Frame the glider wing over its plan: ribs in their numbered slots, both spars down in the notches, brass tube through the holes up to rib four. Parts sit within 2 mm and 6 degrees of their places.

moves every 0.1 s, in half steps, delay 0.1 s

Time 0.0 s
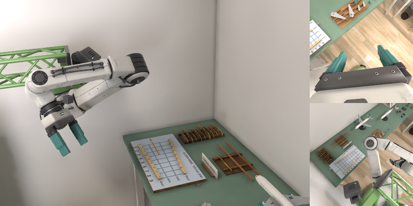C523 R431632476549581467470480407094e477583530

hold
R500494500
R500480500e500482500
R500464500e500464500
R498452500e500454500
R500448500e498454502
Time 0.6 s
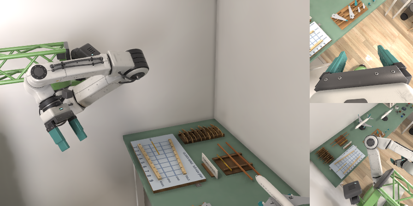C523 R431626476549581467470480407094e477579530

R500450500e498456502
R500460500e500460500
R500474500e501464496
hold
hold
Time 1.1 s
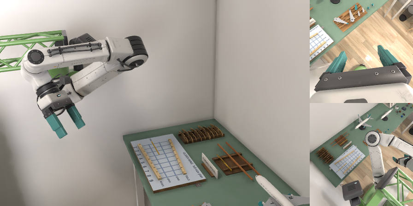C523 R431616476549581467470480407094e477568530

hold
hold
hold
B501499500
B506496500
B515491500
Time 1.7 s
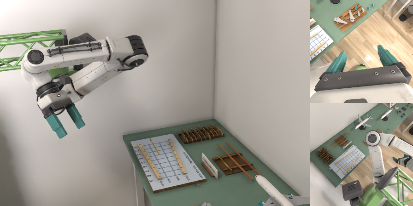C523 R431616476549581467470480407094e477568530

B523486500
B529482501
B533480501
B534479500
B533480500
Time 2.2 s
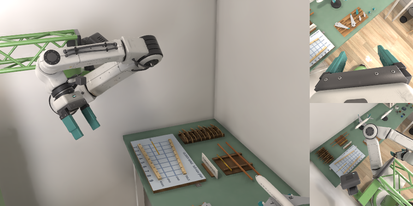C523 R446616472549581467470480407094e492567526

B528483501
B521487501
B512493500
R498498500
hold
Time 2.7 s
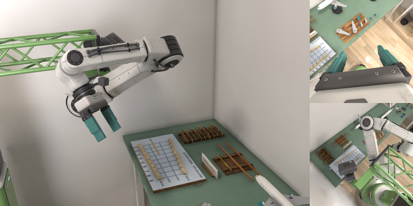C523 R462616468549581467470480407094e508568523

hold
hold
E499506
E497526
E493556
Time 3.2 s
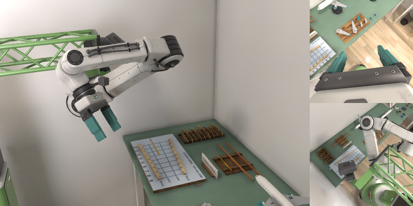C523 R461616469549581467470480407094e508567523

E490580
E490588
E492572
hold
hold
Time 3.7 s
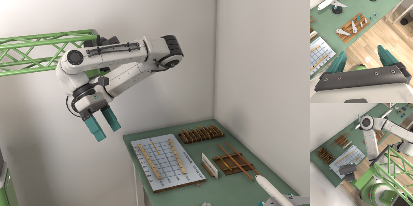C523 R461616469549581467470480407094e507567523

hold
hold
hold
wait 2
R503480512493504514493
R507458527487508530482e535552594
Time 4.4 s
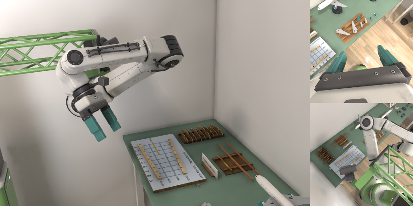C523 R461616469549581467470480407094e507567523

R512436542482514544500e538570647
R514420548477520551470e529594653
R515410554474526556500e525620618
R515408554474530556472
R513406554474534554500
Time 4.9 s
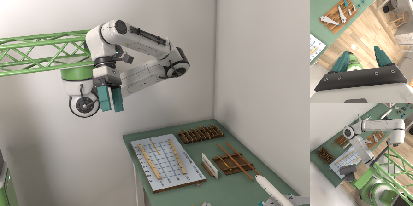C523 R464598480509585448470453417071e516589554

R514406556474536552479
R514404558475538549500
R515402560475542547485e508556475
R517400560474546544500e507538469
R517400562471548542486
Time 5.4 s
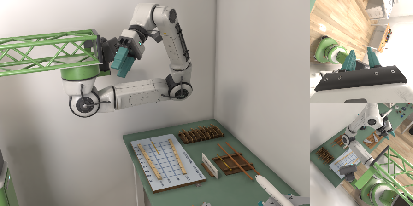C523 R468572496453561437476422443033e519613556

R517402562472548538500
R517408560473548533492
R514426548478540526500
R510448533484528518500e503496468
R504472516492516510500
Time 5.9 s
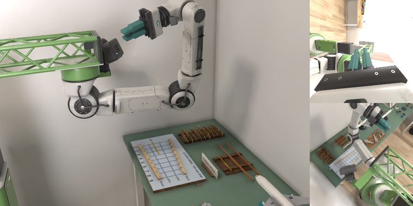C523 R473548512415525453487405473013e520617544

hold
hold
R498498499
hold
R498498500
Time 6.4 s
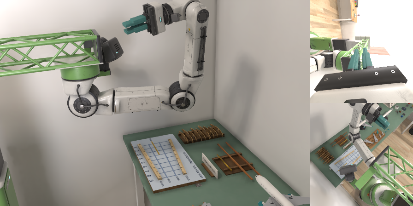C523 R474544514411520459489403477013e521616542

R496494501499500502500
R492488502498502507500e500506484
R489482505495502512500e501510469
R486476510491504515500e500512467
R483470516490506519500e499514463
